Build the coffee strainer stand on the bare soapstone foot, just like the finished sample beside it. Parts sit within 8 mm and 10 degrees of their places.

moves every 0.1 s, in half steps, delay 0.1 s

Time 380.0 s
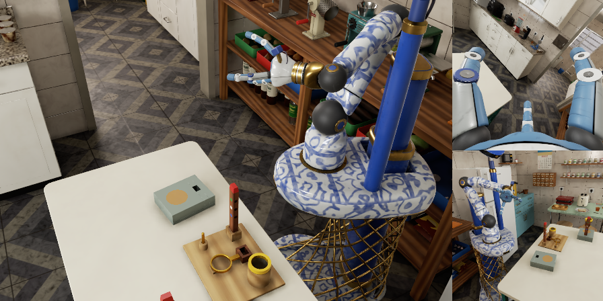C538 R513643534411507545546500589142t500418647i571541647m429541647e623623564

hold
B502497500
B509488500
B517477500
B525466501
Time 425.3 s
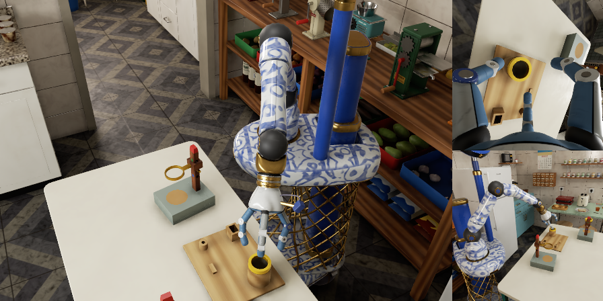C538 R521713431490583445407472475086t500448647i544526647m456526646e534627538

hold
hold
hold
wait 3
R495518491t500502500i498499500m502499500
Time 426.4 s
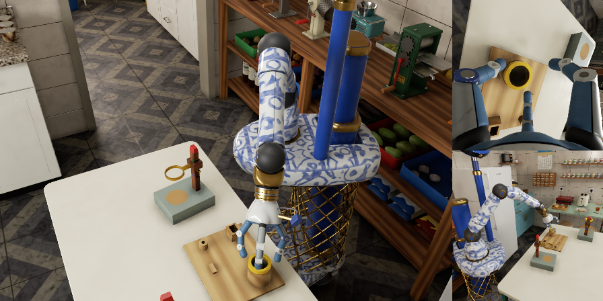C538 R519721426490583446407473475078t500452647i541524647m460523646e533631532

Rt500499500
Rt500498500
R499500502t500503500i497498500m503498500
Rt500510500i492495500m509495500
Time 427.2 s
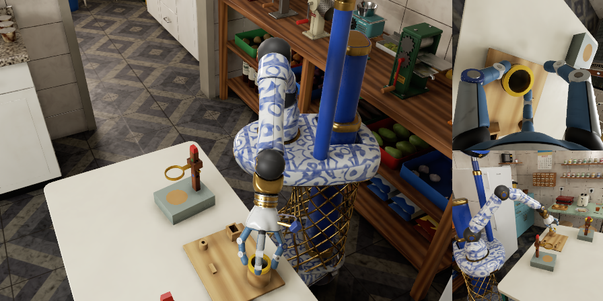C538 R519723425490583445407472475063t500460647i534520647m466520647e533633530

hold
Rt500508498i494496498m508493498
Rt500508499i496498499m508492498
hold
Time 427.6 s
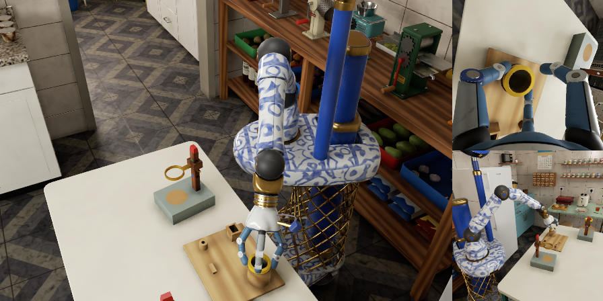C538 R519723425490583445407472475057t500461646i527516645m468521646e533633530

Rm507491498
R500496500
R500478500
R498456499m506490498
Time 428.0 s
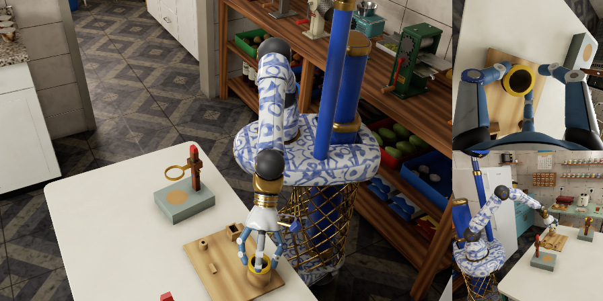C538 R519723425490583445407472475054t500461647i524514644m469521646e533633530

R498438499
R497430503
R483428519500504500500
R466432540501510498500
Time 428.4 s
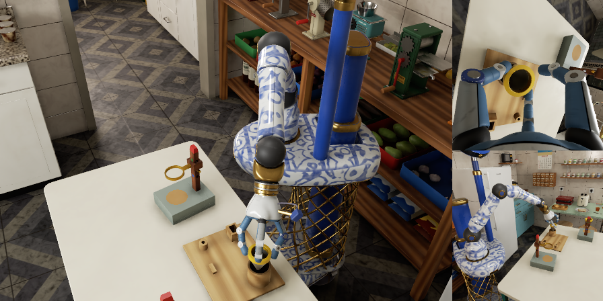C538 R519714425490583445407472475054t500461647i524514644m468521646e533630534

R449440559501516498500
R437450573501520498500m505490498
R432456580503522499500
R429458581503522499500
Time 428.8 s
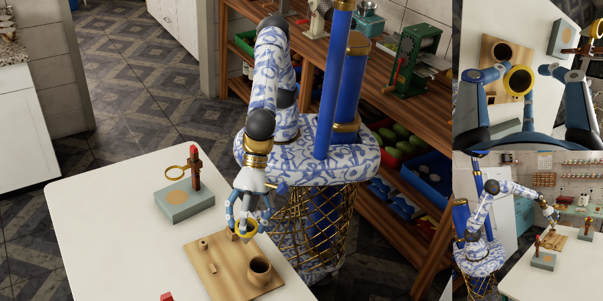C538 R509699437485583447405473485054t500461647i524514644m468521646e533622546

R429462581503520499500
R428464583502520501500
R428470585502522501500
R428474585503524499500
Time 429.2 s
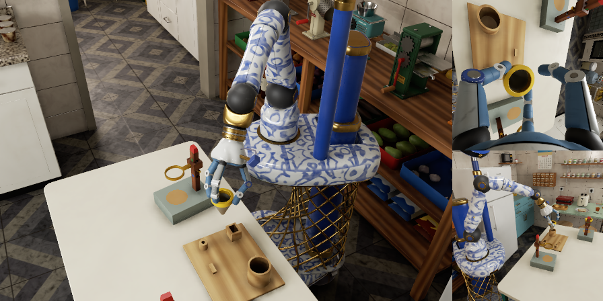C538 R494691454478584450403474499054t500461647i524514644m468520646e535616559

R426478584503524499500
R425484586503522499500
R425488586501522498500
R425490586503522499500
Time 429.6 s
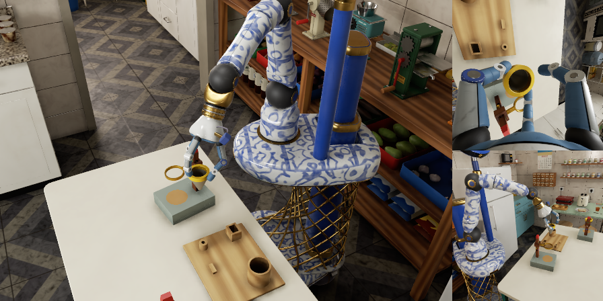C538 R478686472471584455404475515054t500461647i524514644m468520646e537613568

R431492582503522499500
R439496572502520501500
R458504549502514501500
R475512529502508501500
